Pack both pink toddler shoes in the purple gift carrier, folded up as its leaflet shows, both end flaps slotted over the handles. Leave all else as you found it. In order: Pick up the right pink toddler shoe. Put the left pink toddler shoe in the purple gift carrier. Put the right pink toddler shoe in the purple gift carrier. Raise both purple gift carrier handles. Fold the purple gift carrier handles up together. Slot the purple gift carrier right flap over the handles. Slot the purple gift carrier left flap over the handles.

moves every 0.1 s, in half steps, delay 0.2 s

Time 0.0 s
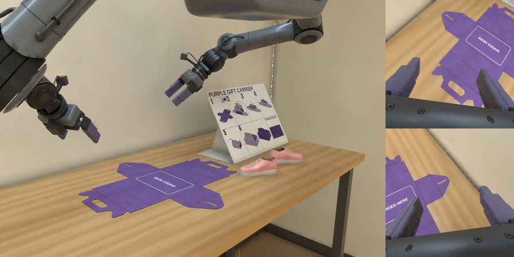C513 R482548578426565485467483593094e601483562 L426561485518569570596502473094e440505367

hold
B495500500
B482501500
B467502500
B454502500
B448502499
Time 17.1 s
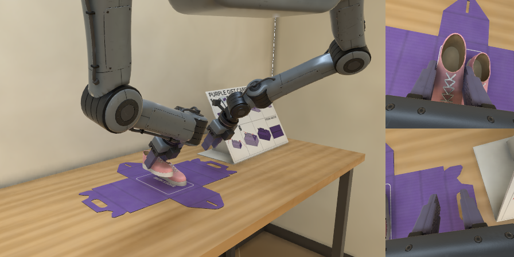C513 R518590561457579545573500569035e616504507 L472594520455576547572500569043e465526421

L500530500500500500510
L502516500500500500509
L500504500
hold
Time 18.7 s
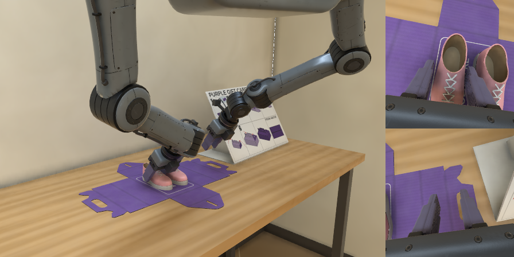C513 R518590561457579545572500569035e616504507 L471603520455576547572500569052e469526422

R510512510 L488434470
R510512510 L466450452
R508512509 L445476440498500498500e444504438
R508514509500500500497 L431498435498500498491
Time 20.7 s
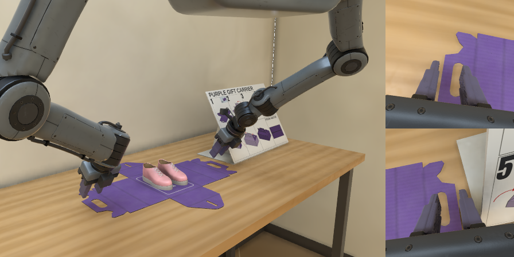C513 R525599568457579545573500569032e614505508 L432599479458579544572500569035e436518377

R502534502 L500534500
R502530502 L500530500
R502524502 L500524500
R502516502 L500516500
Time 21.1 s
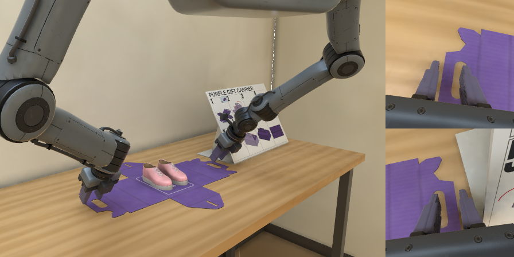C513 R525605569457579545572500569032e611507507 L432605479458579545572500569035e438519378

R500510500 L500510500
R500506500
R500506500500498498468 L500506500500500500465
hold
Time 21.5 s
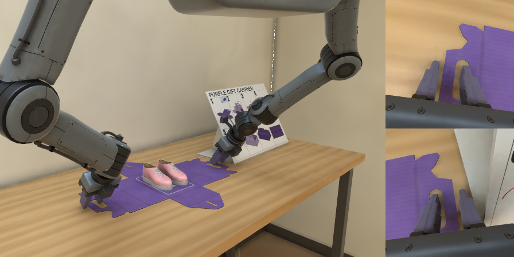C513 R526607569457578545573500569032e610508507 L432607479457579545572500569035e439520380

hold
hold
hold
hold
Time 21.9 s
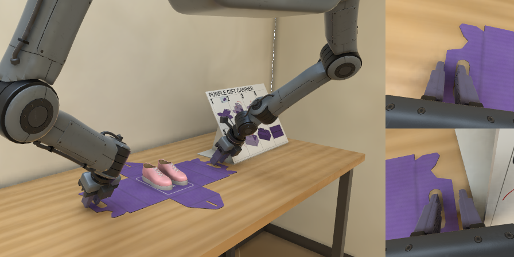C513 R525607569457579544572500570024e610508507 L431607479457579545572500569019e439520379

hold
hold
Le491498508
Le467490519
Le451482529
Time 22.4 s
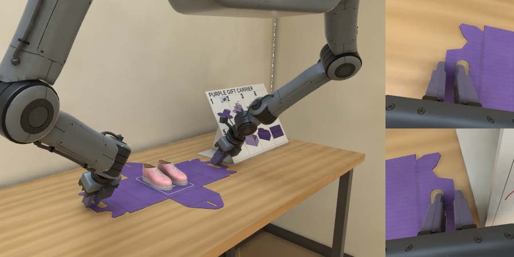C513 R525607569457579545572500569019e609508507 L431607479457579545572500569018e439520379

Le448478533
Le450478537
L502506502e455476538
Re496506493 Le459476537
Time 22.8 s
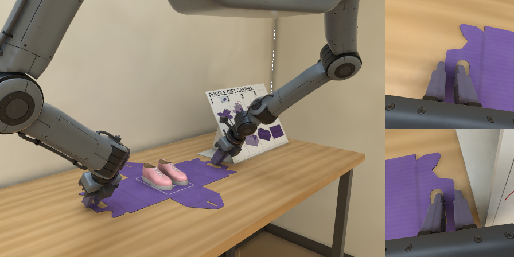C513 R525607569457579544572500569019e609508507 L431607479457579545572500570019e430517385

Le461476539
Le463476540
Le468476541
Le470476543
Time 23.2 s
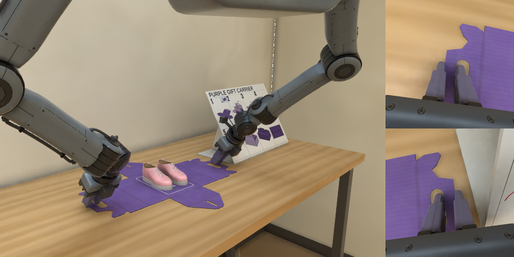C513 R525607569457579544572500569019e609509506 L431607479457578544572500570018e420511393

R504500497504500497500 L502500498496502503500e473476538
R499480484512500487500 L499482486488502511500e481480526
R493460467518500480500 L496462472481502518500
R485454448520500479500 L493456457478502521500
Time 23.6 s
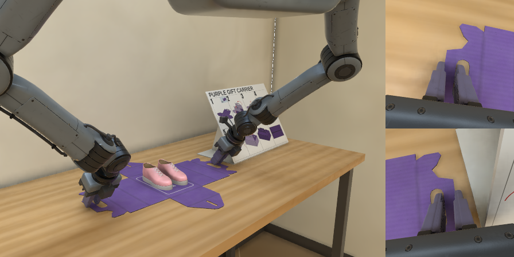C513 R525607569458579545572499569019e610509506 L431607479456578544572501570018e414506401

R484464442517500482500 L490462453481502518500
R488482453508500490500 L492480459490500510500
R490486469507500494500 L494486473493500507500
R488466480519500482500 L505468495483500518500
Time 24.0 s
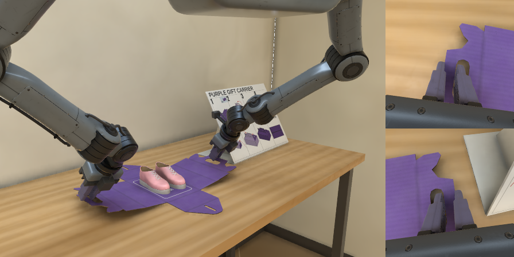C513 R523598559470577557571478567019e613509504 L430599471445577533571522567018e410502405

R483446485529500472500 L513448512472500530500
R478442484530500469500 L519442523470500533500
R476446481529500472500 L523446524471500528500
R477454476523500475500 L522452520475500526500
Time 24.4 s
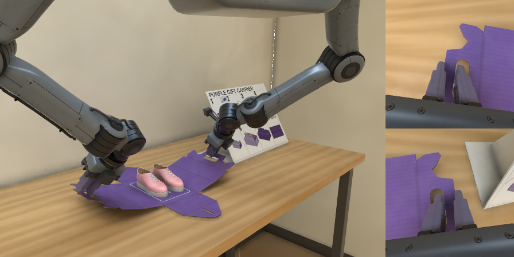C513 R520591553481572567566460563019e608509506 L431592468435572523566540563018e410500413

R493488495505500495500 L506488507495500505500
R509530514483500518500e561508471 L488530492518500480500
R524554516472500530500e592510452 L483554477530502469500
R522568518465498540500e580508451 L483568477537502462500
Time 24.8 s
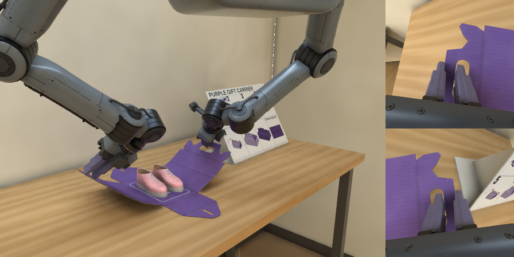C513 R516583551491564576559441556019e596507513 L434583472424564513558559556018e414501422

R519580521458498545522e559506457 L482580483542500455522
R517566511465500536500e530506469 L487562486532500465500e501510408
R508530500e511506483 L494528493515500485500e504506458
R502506502496500503500e501502496 Le502502491
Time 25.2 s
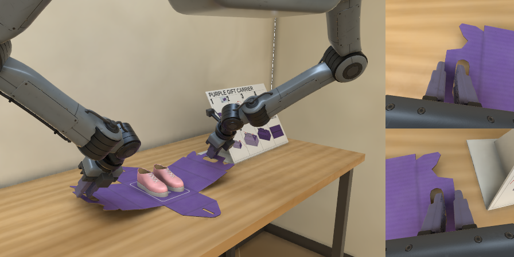C513 R521597555471576558570476567019e613509503 L429598467445577532570523567018e409500404

R500500500500500500500
L500500500
R500502498
hold
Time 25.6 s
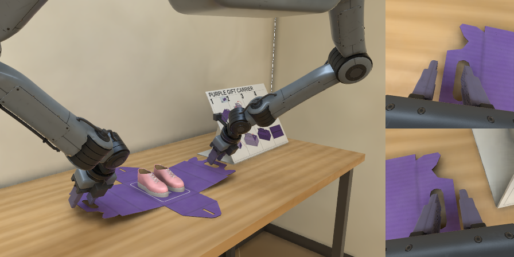C513 R522601555465578552572486568040e614510501 L429601467450578537572513569040e409501399

hold
hold
hold
hold
